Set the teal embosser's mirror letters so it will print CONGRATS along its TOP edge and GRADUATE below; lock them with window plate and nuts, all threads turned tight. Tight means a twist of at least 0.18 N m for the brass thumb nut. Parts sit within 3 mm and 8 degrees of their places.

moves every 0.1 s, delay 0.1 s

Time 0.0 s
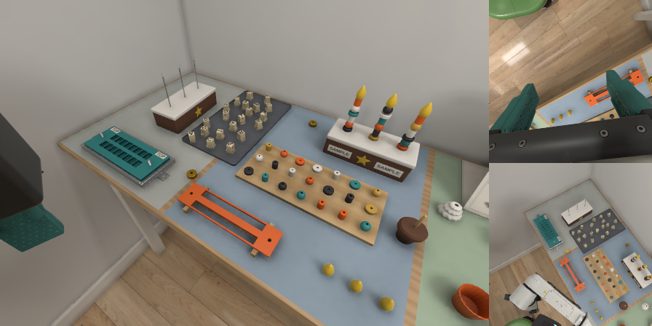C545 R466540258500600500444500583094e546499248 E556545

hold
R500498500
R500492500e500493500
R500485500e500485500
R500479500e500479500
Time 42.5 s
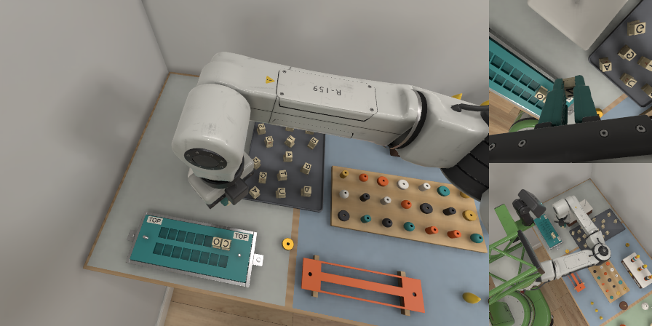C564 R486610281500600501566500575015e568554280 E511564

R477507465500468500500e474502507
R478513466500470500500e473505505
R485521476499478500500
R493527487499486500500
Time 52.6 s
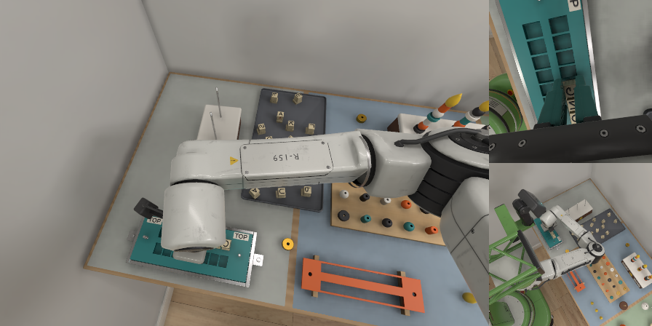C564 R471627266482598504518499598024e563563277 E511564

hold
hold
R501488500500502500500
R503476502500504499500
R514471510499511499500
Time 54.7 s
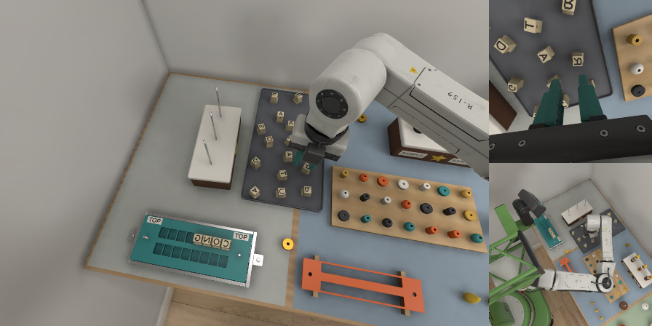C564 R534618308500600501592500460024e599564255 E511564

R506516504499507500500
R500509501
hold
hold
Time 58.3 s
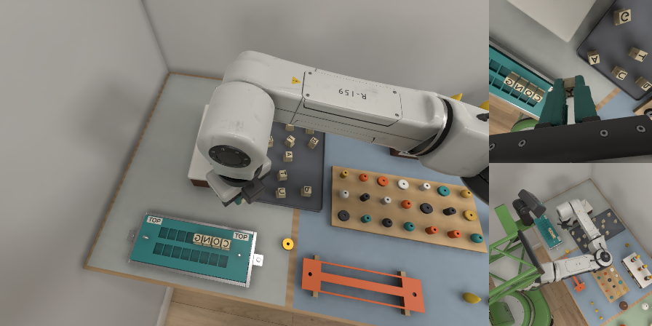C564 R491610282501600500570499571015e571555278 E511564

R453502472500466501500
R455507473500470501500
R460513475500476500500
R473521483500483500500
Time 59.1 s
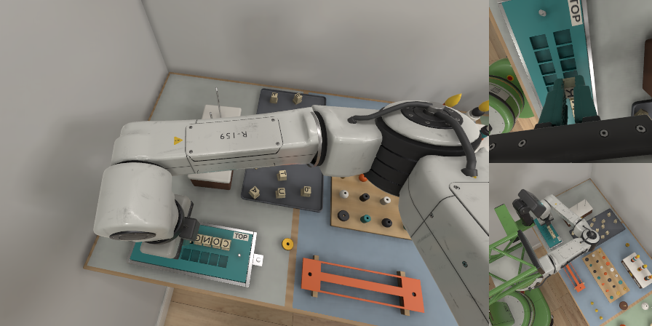C564 R466623267500600500518500598015e548559282 E511564

R501503500500500500500
hold
hold
R500501500500500501500
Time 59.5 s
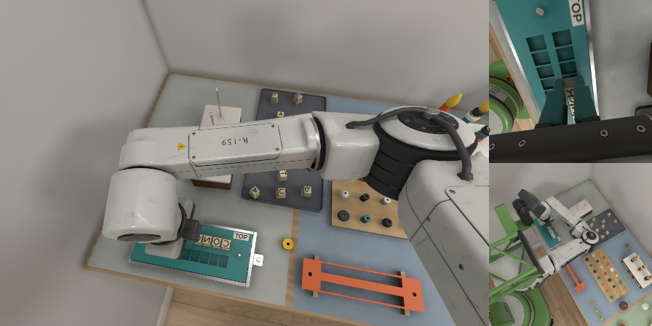C564 R467624267500600500518500598015e548560282 E511564

R499503500
R500504500
R500503500
R500502500
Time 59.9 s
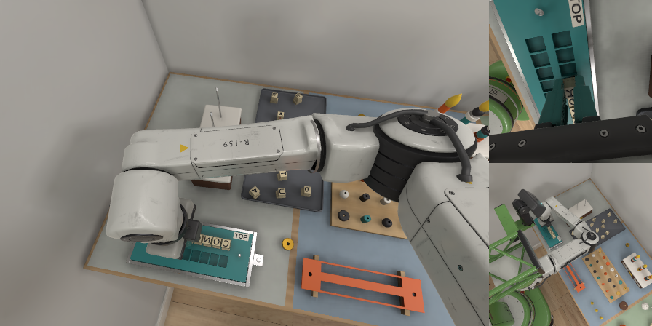C564 R466626267499600500518500598015e548560281 E511564

R500502500
R500502500
hold
hold
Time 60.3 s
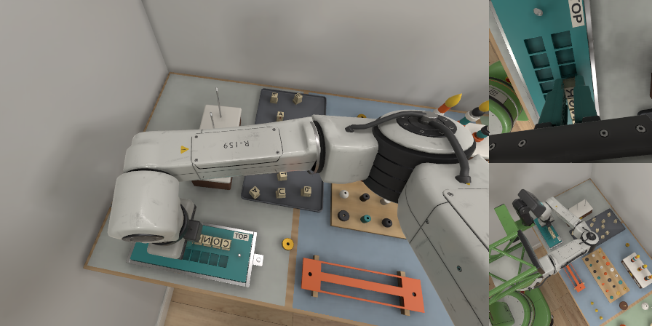C564 R466627267499600500518500598015e548561281 E511564

hold
R500501500
R500503500500500500510
R500502500500500500509
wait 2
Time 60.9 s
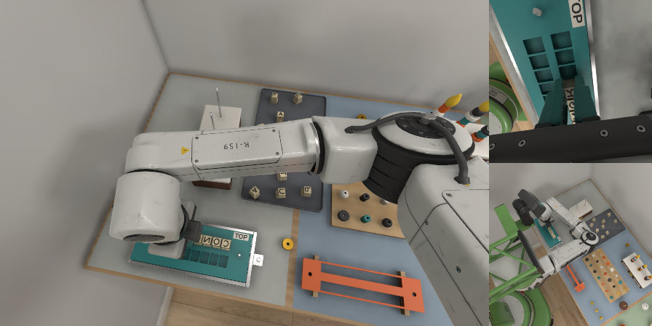C564 R466627267499600500518500598015e548561281 E511564

hold
hold
hold
hold
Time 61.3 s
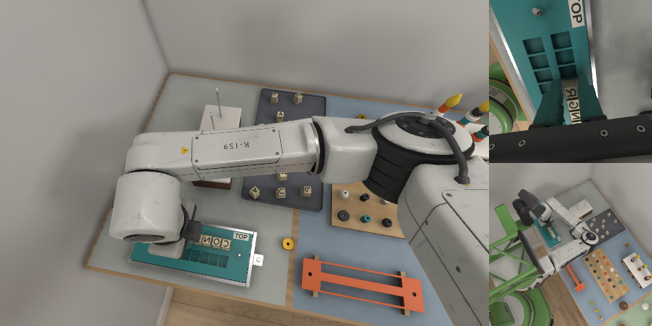C564 R466627267499600500518500598024e548561281 E511564

R500489500e501499501
R503478501
R513471506
R524472514
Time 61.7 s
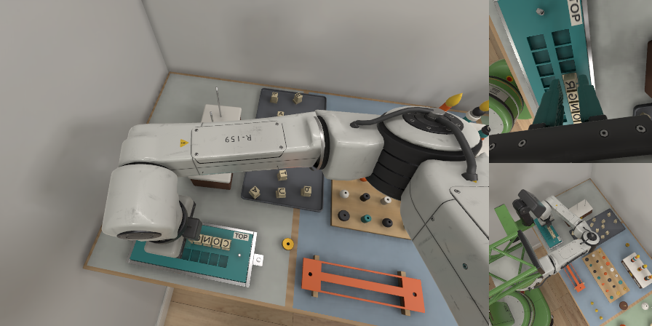C564 R469620268499600500518500598024e551558282 E511564

R538478522
R549487528500499500500
R555494531
R555498532
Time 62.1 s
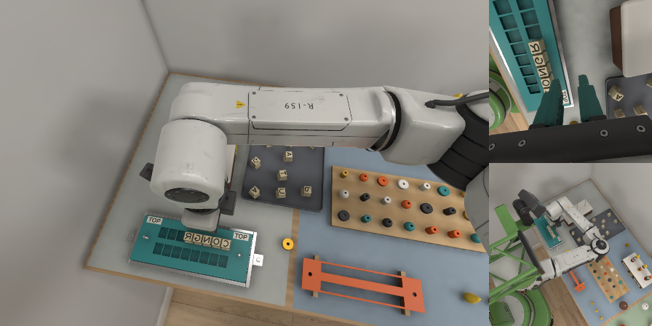C564 R488613279499600501517500599024e571551280 E511564

R552500537e546492481
R548500542500499499500e537493483
R542500547
R536500552
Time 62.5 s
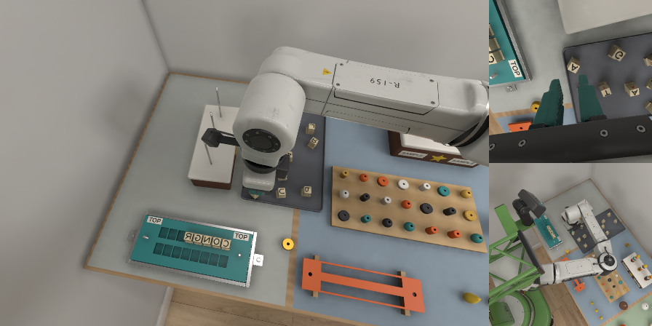C564 R508613297499600500516500599024e588548273 E511564

R528499556500499500500
R521499559
R514499562
R510501563501499499500
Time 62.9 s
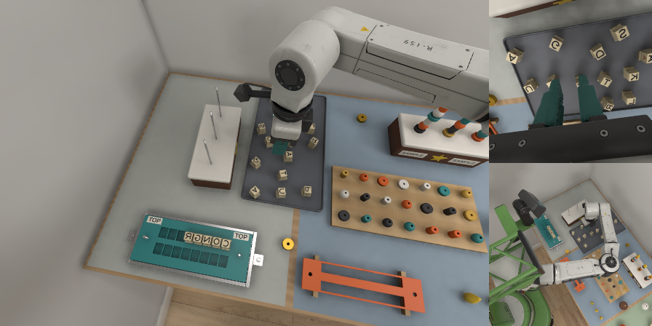C564 R518613322499600500515501599024e586544275 E511564

R507504560
R506508556
R505515544
R503521530
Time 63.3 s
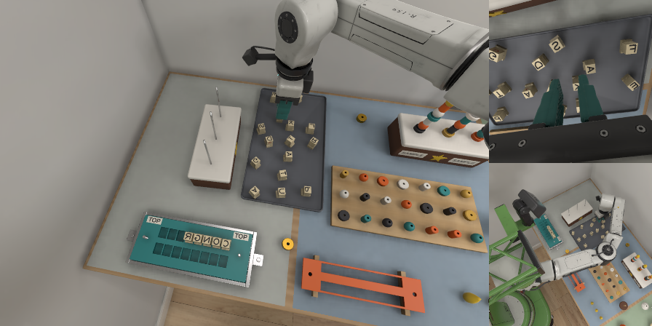C564 R522617345500600500514500599024e572544281 E511564

R500520516
R499515506
R499509501
hold
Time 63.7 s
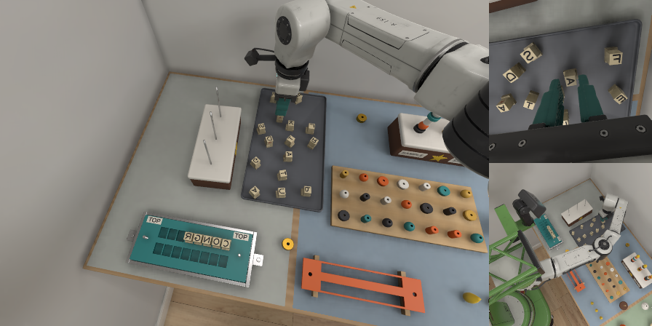C564 R522623349500600500514500599024e567547282 E511564

hold
hold
hold
hold
R500506500500499500500
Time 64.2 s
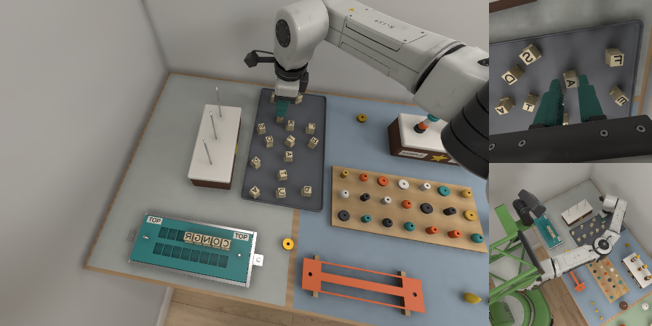C564 R522623349500600501514499599024e567547282 E511564

R500513500
R499515500499499500500
R499511500
R500506499
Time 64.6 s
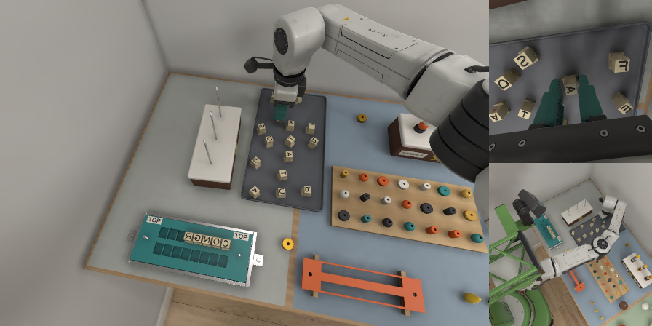C564 R522629350500600500513500599024e565549282 E511564

hold
R500500500
R500500500501500500484
hold
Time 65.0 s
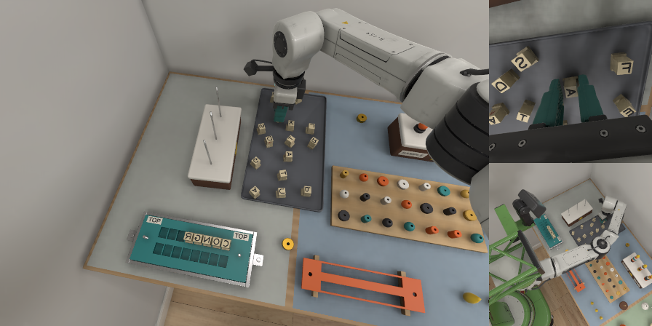C564 R522630349500600500513500599024e565550282 E511564

R500499500500500500500
hold
hold
hold
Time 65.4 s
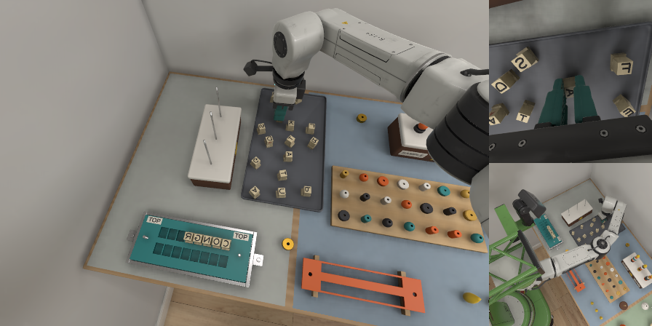C564 R522629349500600500513500599015e565550282 E511564

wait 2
R500489500
R500478499
R498467495
R495462488e515486499
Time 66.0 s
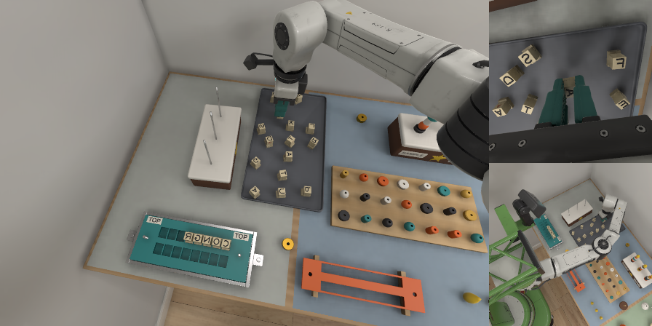C564 R521621349500600500513500599015e568546282 E511564

R487466474e519488496
R481475460e521491494
R476486450499501500500e518498493
R474494445
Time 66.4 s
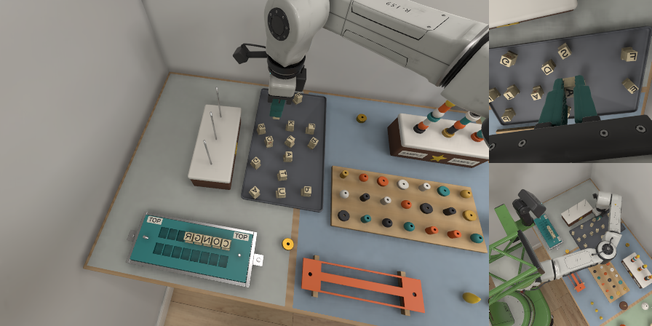C564 R514610334500600501513499599015e577542280 E511564

R471499444499501500500
R469500444
R466500446499501500500
R464501447
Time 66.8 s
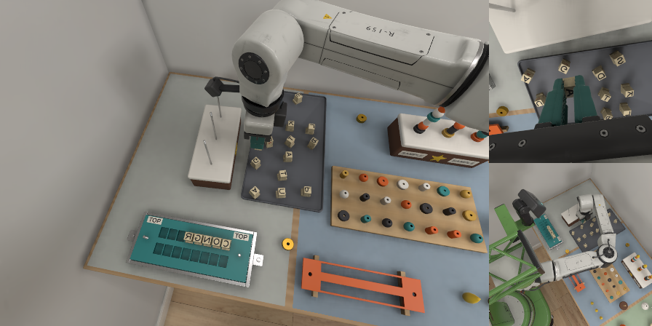C564 R501610310500600501514499599015e577544279 E511564

R462501449499501500500
R460500452e473509508
R457499455500501500500e466510509
R455500456500501500500
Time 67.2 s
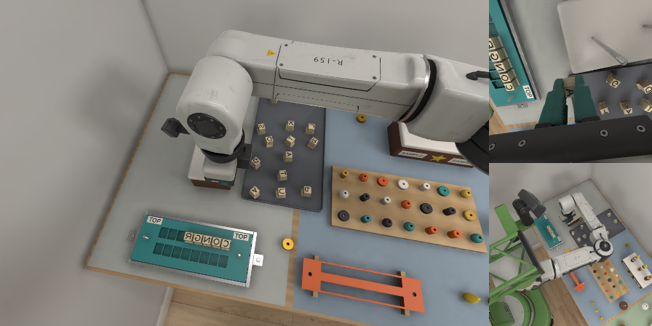C564 R484610290500600500516500599015e566547283 E511564

R455502457
R456504459499501500500
R462509465
R469515471
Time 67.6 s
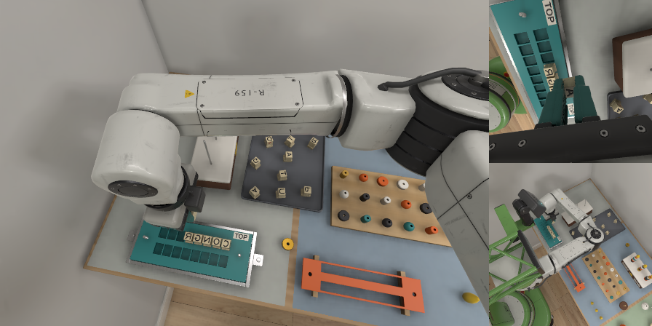C564 R466612273501600500517500599015e547550285 E511564

R482523482
R493526491
R500523498
R501516500
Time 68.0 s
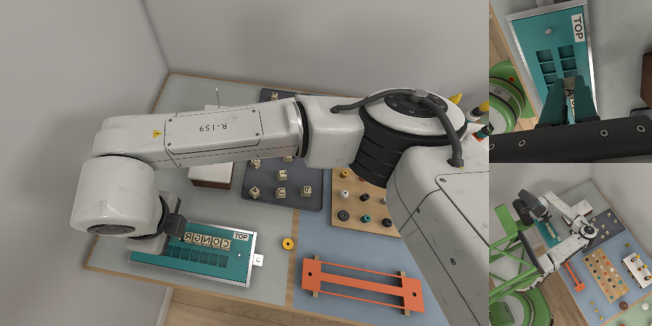C564 R461622268500600500517500599015e542556284 E511564

R501508500
hold
hold
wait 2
R500500500501501500500
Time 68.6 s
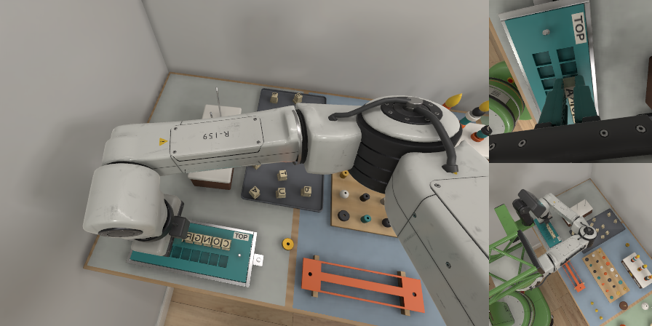C564 R461624268500600500517500599015e542557283 E511564

R500501500
R500502500
R500503500500500501500
R500503500
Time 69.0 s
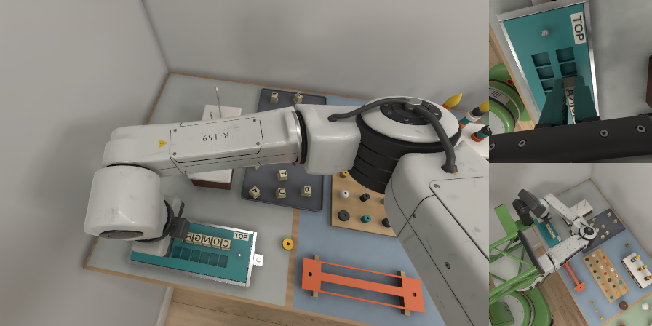C564 R461625268500600500518500598015e542557283 E511564

R500502500
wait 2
R499499500
R499497500
R500497500
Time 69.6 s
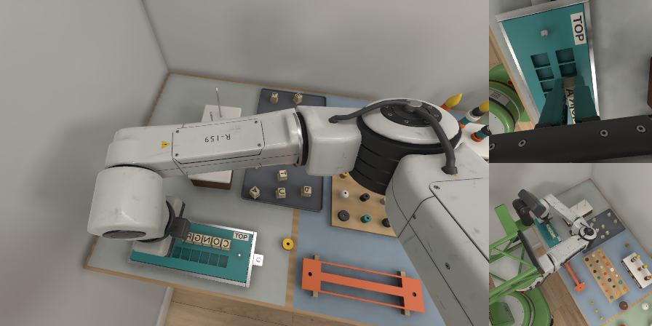C564 R461625268499600500518500598015e542557283 E511564

R501499499
R501501500
R500501501
R499500501
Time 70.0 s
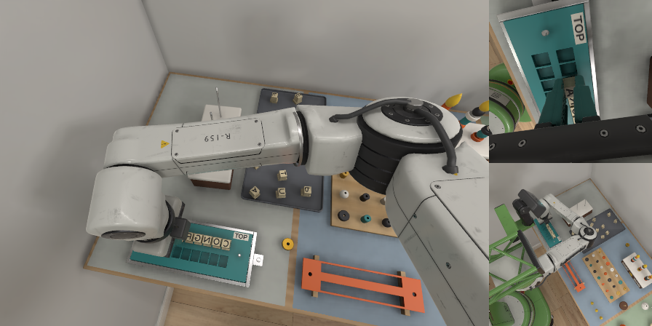C564 R461625268499600500518500598015e543557283 E511564

R499500499
hold
hold
R500501499
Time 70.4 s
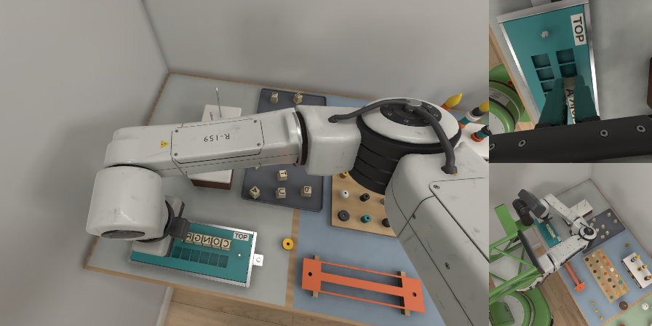C564 R461625268499600500518500598015e542557283 E511564

R500502500
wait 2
R500498500
R501496500
R500495500
Re500502499
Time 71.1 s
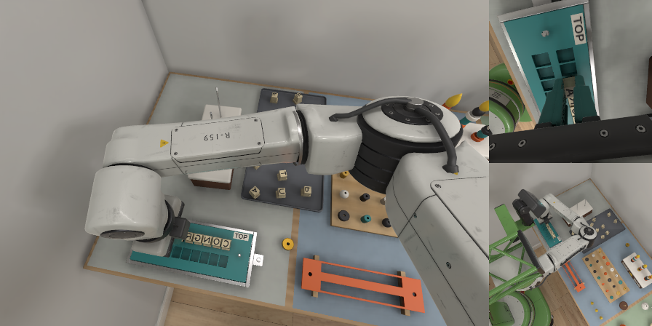C564 R461624268499600500518500598015e542557283 E511564

R500499500
hold
hold
R500502499
R501503499
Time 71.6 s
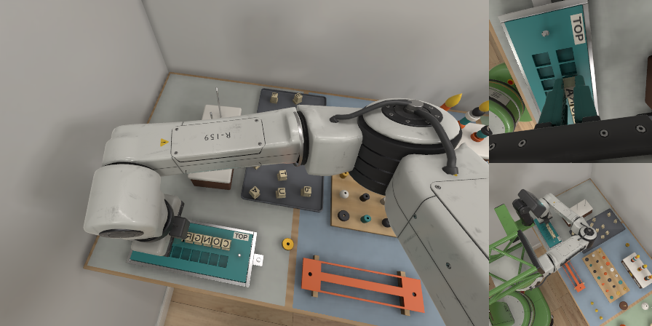C564 R461624268499600500518500598015e542558283 E511564

R501503499
R501502500
hold
R500500501
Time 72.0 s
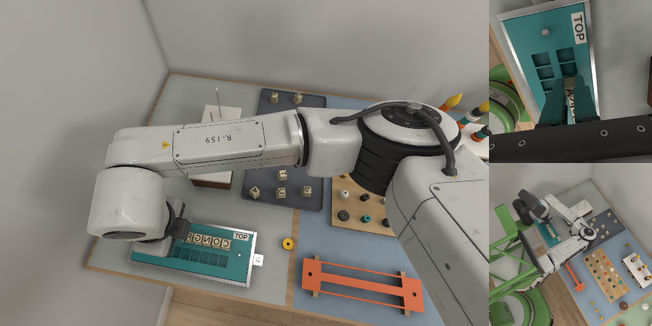C564 R462625268499600500518500598015e543558283 E511564

R499500500
hold
hold
R500500499
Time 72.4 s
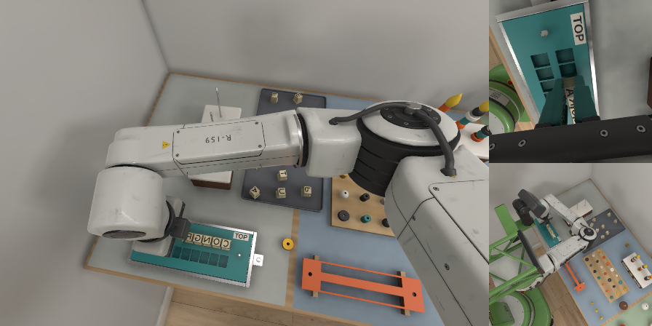C564 R461626268499600500518500598015e543558283 E511564

R500501499
hold
R500501500
hold
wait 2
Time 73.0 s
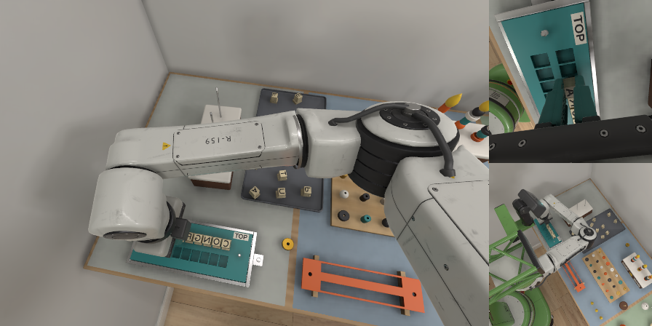C564 R461626268499600500518500598015e543558283 E511564

R500502500
R500503500500500500510
R500502500500500500509
hold
hold
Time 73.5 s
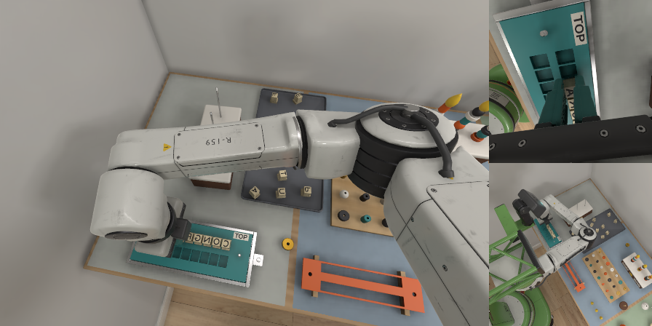C564 R461627268499600500518500598015e543559282 E511564

hold
hold
hold
hold
R501489500
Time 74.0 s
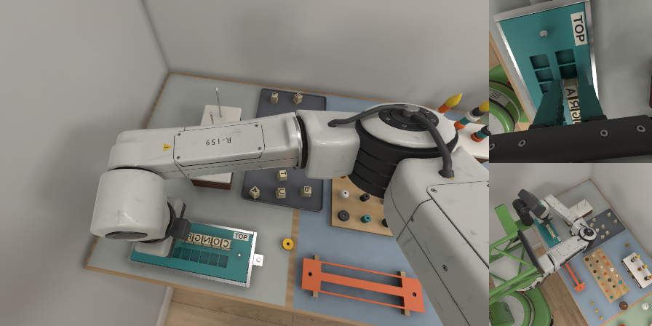C564 R461627268499600500518500598024e543559282 E511564

R503478501500499500500
R511472506500496500500
R523474513500492500500
R537480521500488500500
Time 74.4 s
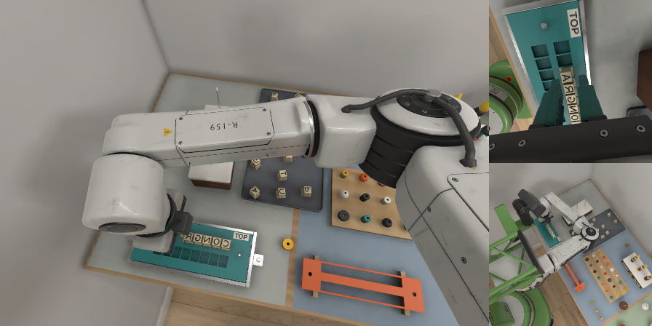C564 R466617271499600501512500599024e548553285 E511564

R548487528500484499500
R553494532500482499500e554487492
R553498533499480500500
R551499535500479500500
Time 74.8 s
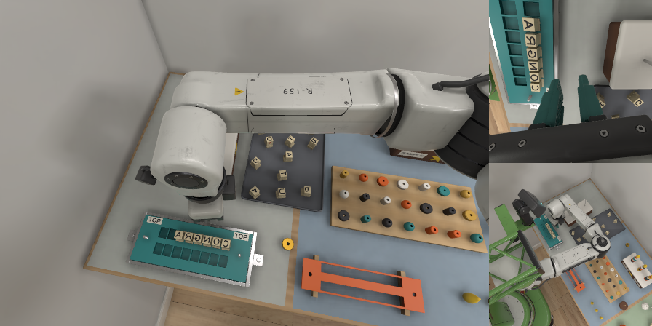C564 R488613284499600500486500599024e570546282 E511564

R549499538500478499500
R546500542500477499500
R544500545500477500500
R541500547500478500500
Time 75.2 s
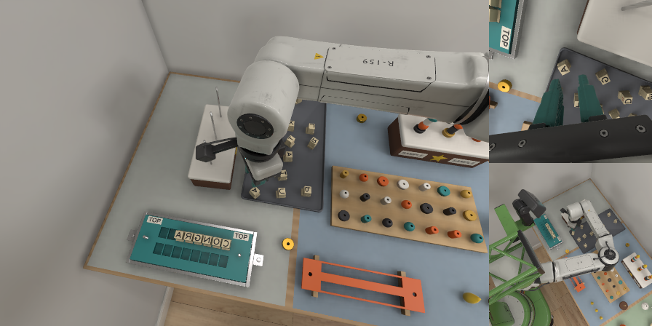C564 R508613301500600500455500589024e585540276 E511564

R538501549500480500500e511497494
R534504548500482500500
R531509544501484500500
R524515535501488500500
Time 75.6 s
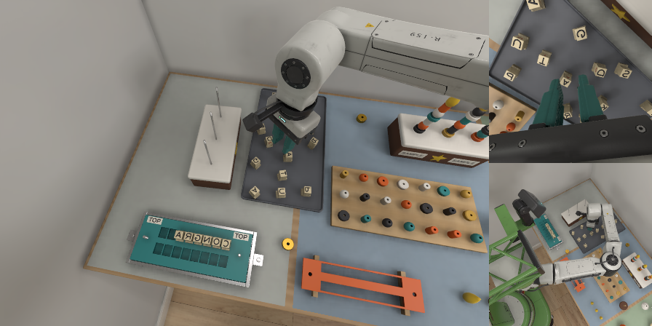C564 R523615321499600500433500574024e589539274 E511564

R517520524501492499500
R508519512501495499500
R503515504500497500500
R500508501
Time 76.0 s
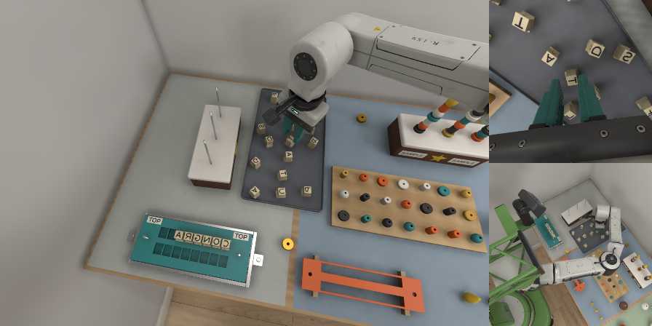C564 R528623328500600500426500568024e587543275 E511564

hold
hold
hold
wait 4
R499507500
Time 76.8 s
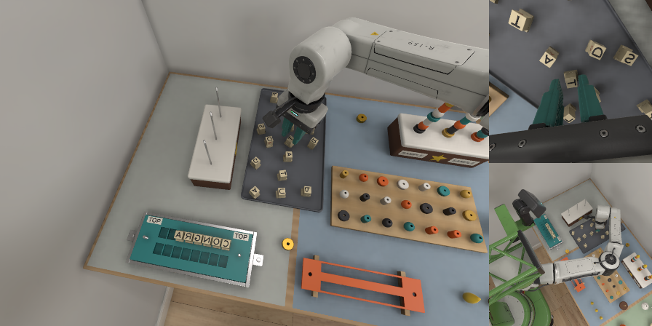C564 R527623328500600500426500568024e587543275 E511564

R499513500
R499515499
R500512499501499500500
R500507500
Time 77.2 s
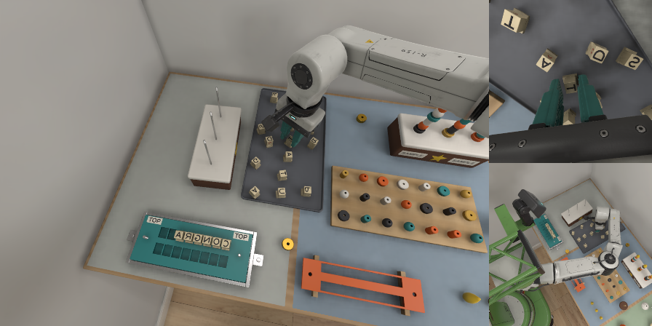C564 R527628328500600500426500568024e585546274 E511564

hold
hold
R500500499500500500484
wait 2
R500499500
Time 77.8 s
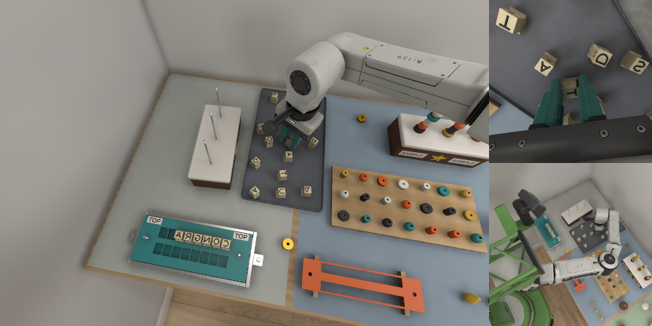C564 R527630328500600501426499567024e586546274 E511564

hold
hold
hold
hold
hold
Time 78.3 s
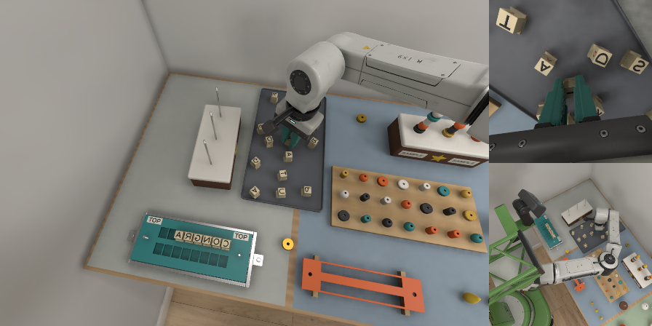C564 R527630328500600501426499567015e586546274 E511564

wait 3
R500489500
R499476499500501500500
R496465495500503500500
R491462488499506500500
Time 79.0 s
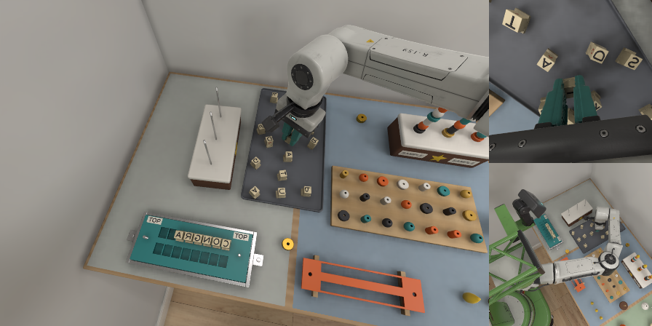C564 R527623328500600501427499568015e587542275 E511564

R480466475499510500500
R470476462500513499500e500491502
R463487454500516500500
R461494452499519500500
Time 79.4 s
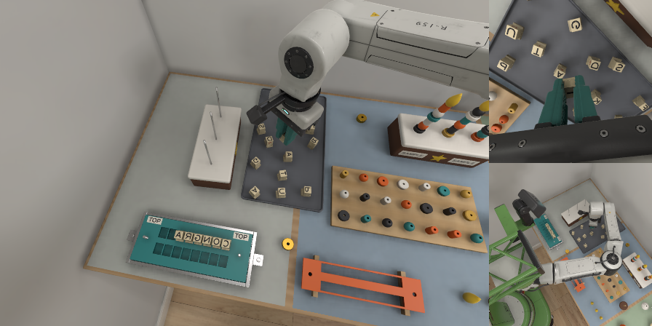C564 R517610316500600501438499579015e587537276 E511564

R458498452499521500500
R455500453500522500500
R453500456500522500500
R451500459499522500500e460513514
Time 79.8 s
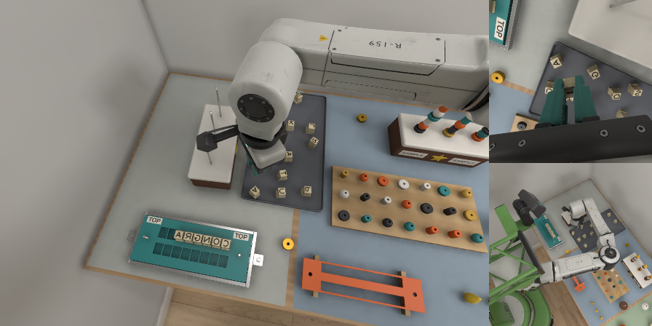C564 R499610295500600501465499594015e577539281 E511564

R448500463500522501500e454515513
R446500466500521501500e449513512
R444501468500520500500e444513510
R445504470500518500500
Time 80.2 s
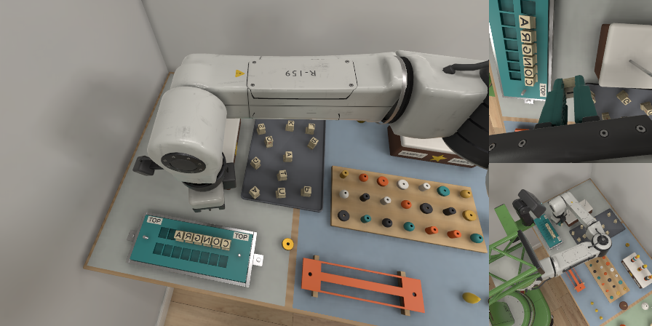C564 R476610280500600500496500600015e555545286 E511564

R451509474500514501500
R461514479500511501500
R476522486500507500500
R490526493500504500500
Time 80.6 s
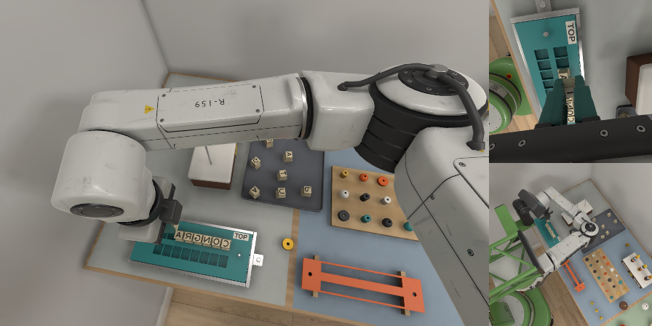C564 R457615270500600500515500599015e537551286 E511564

R498523498
R500516500
R501509500
hold
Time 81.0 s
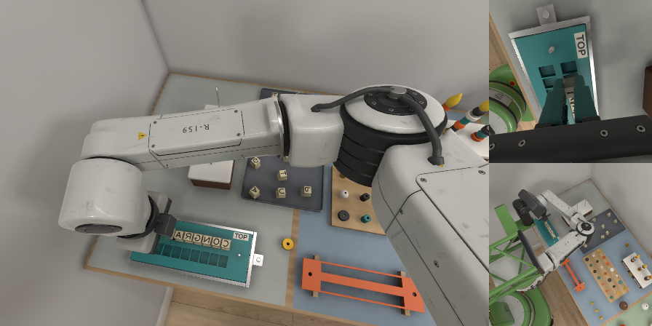C564 R456624269500600500518500598015e537554284 E511564

hold
hold
R500501500
R500502500501501501500
R500503500
